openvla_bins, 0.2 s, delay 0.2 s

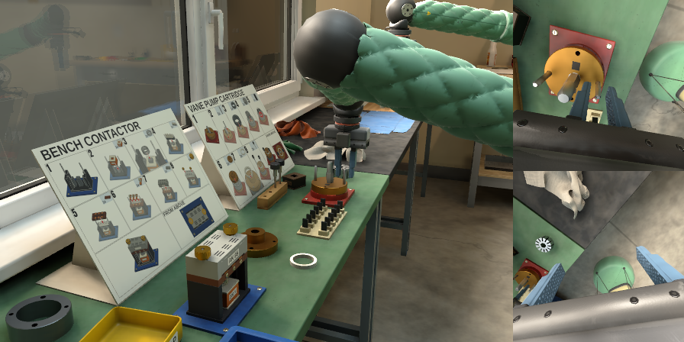R 440 -289 1543, 1 96 30, 87 -15 47, 110. L 235 3 1297, 1 95 30, 92 11 -39, 24. Camera 474, -1 -95 -30

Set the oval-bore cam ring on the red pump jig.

129 128 128 128 128 128 255 126 110 119 128 128 128 57
